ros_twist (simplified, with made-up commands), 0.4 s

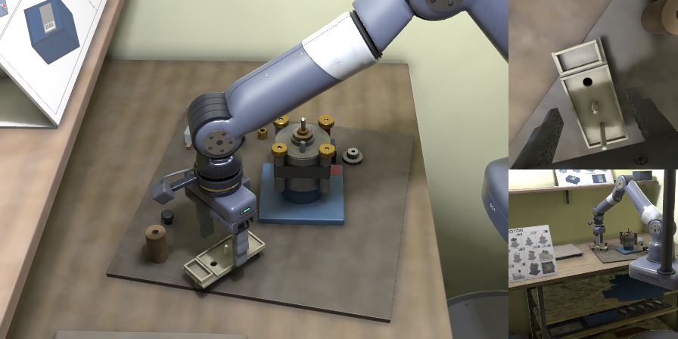R 615 -78 67, 0 0 -100, 38 -93 0, 68. Camera 823 742 942, -23 -72 -65, -95 32 -2

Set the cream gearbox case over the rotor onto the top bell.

twist: {linear: {x: 0.000, y: -0.001, z: -0.063}, angular: {x: 0.00, y: 0.00, z: 0.01}}
gripper: {position: 0.068}
